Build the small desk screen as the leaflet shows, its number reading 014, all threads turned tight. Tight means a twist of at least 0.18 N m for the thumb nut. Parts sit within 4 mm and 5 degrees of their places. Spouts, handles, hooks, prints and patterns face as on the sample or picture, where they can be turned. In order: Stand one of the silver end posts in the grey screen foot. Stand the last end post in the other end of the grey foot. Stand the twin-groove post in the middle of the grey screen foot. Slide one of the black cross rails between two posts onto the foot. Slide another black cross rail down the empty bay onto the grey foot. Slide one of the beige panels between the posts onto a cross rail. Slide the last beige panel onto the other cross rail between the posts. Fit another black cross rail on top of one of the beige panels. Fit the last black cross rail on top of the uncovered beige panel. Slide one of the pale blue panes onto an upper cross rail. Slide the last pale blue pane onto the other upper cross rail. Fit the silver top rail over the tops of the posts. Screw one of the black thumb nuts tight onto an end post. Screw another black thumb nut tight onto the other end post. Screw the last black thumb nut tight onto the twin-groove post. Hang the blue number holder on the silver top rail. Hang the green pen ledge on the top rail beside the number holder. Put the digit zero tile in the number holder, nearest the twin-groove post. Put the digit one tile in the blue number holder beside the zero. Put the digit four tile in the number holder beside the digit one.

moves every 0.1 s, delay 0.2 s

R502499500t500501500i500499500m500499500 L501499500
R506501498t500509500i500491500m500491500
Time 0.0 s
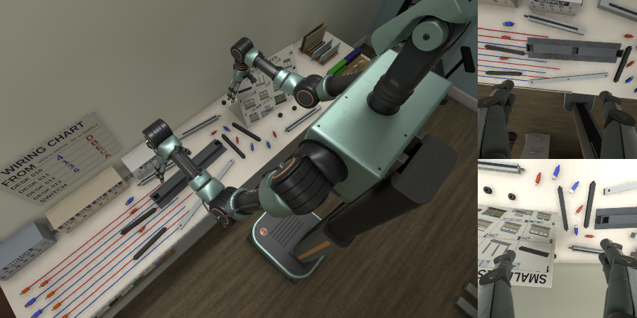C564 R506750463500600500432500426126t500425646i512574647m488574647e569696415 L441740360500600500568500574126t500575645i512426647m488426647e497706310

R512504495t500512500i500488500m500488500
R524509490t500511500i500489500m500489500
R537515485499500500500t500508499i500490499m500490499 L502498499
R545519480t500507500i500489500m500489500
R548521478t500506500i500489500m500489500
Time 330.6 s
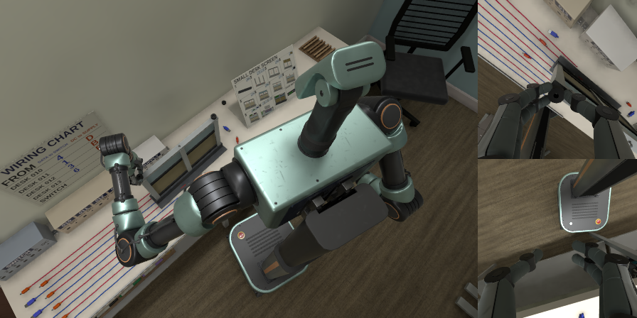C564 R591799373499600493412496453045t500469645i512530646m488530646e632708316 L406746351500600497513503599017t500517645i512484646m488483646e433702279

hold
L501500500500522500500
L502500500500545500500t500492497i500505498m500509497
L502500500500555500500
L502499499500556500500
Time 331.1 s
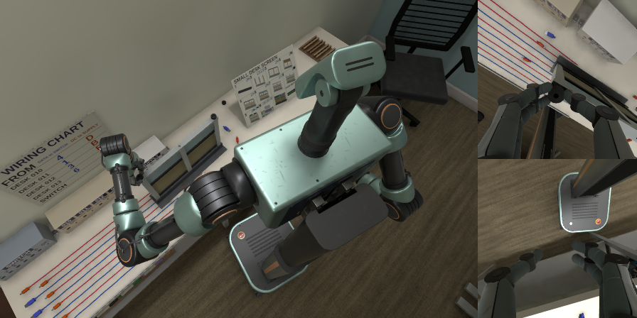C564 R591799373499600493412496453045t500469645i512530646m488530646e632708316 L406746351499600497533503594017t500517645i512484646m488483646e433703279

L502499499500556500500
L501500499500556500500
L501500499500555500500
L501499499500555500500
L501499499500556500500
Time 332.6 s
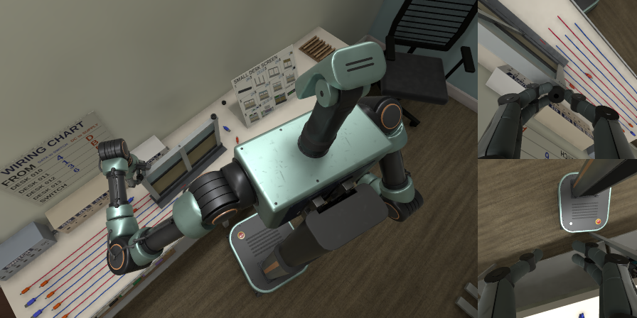C564 R591799373499600494412496453045t500469645i512530646m488530646e632708316 L406746350501600503479503402017t500518645i512485645m488483646e430697273

L500500500500557500500
L500500501500556501500
L501499500500556501500
L501499500500556500500
L500500501500555500500
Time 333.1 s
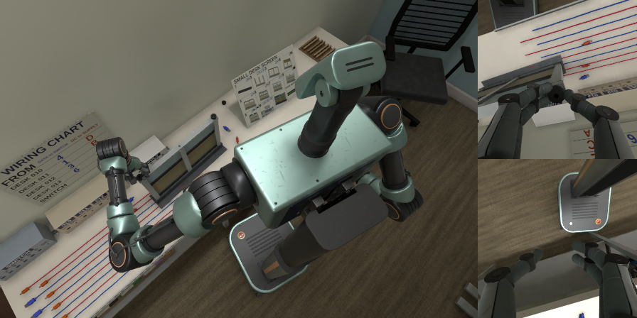C564 R591799373499600494412496453045t500469645i512530646m488530646e632708316 L406746350503600501406503466017t500518645i512485645m488483646e431698275

L500499501500556500500
L501499501500555501500
L502499501500557501500
L502499501500553500500t500493498i500504499m500507498
L501499500500535500500t500498499i500501499m500502499
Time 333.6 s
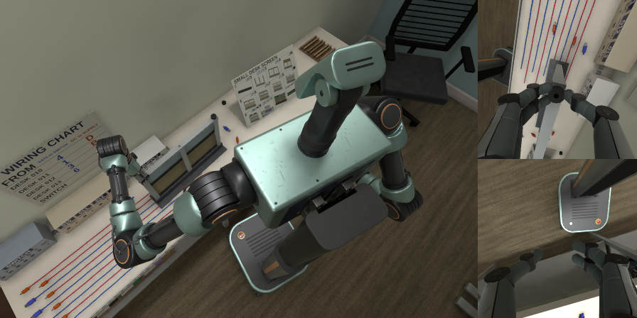C564 R591799373499600493412496453045t500469645i512530646m488530646e632708316 L406746350502600498421503561017t500518645i512485645m488483646e432701278

L501499500500516500500t500501500i500499500m500499500
Lt500502500i500498500m500498500
Lt500503500i500497500m500497500
Lt500504500i500496500m500496500
hold
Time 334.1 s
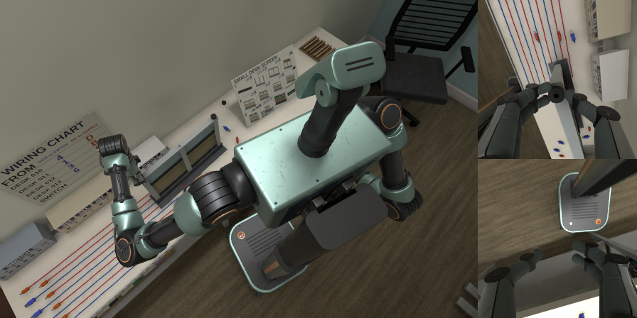C564 R591799373499600493412496453045t500469645i512530646m488530646e632708316 L406746351502600498454503589020t500519645i512483645m488481646e432702279

Lt500503500i500496501m500497500
L501499500500496500500i500497501
L501499499500477500500i500497501
L501499499500456500500t500501500
L500499499500445500500
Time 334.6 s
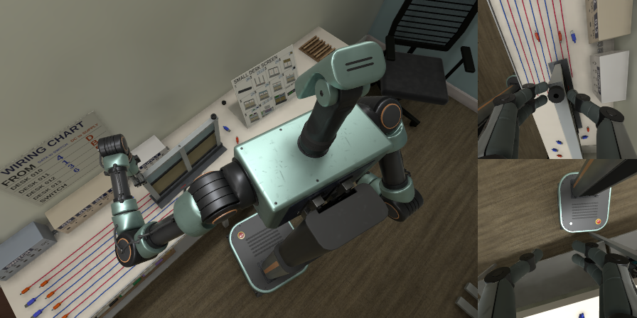C564 R591799373499600493412496453045t500469645i512530646m488530646e632708316 L406746351502600498449503586029t500524645i512478646m488477646e432702279

L500499499500443500500
L501499499500442500500
L501499499500442500500
L501499499500442500500
L501499499500443500500
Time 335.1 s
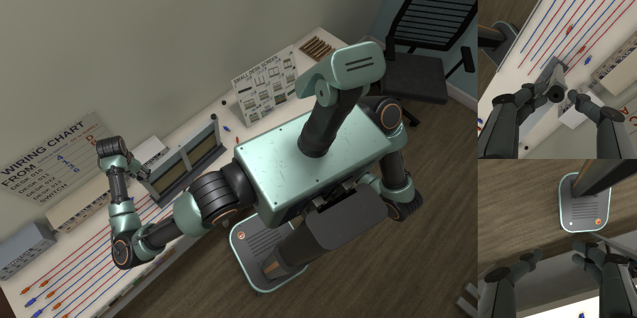C564 R591799373499600493412496453045t500469645i512530646m488530646e632708316 L406746350503600500401503515031t500525645i512477647m488477646e431700277

L502499499500442500500
L502499499500442500500
L502499499500442500500
L502499499500443500500
L502499500500442500500
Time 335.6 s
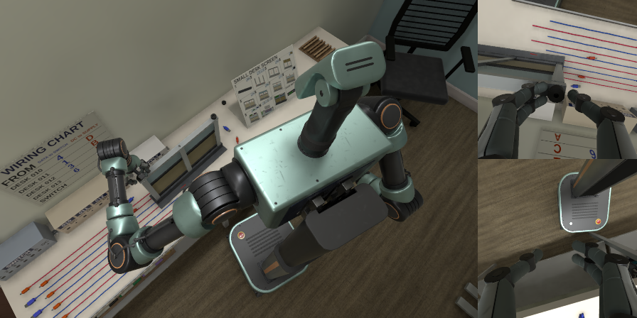C564 R591799373499600493412496453045t500469645i512530646m488530646e632708316 L406746350501600502446503416031t500525645i512477647m488477646e430698274

L502499500500442500500
L502499500500443500500
L502500500500442500500
L502499500501441500500
L502499501501442500500
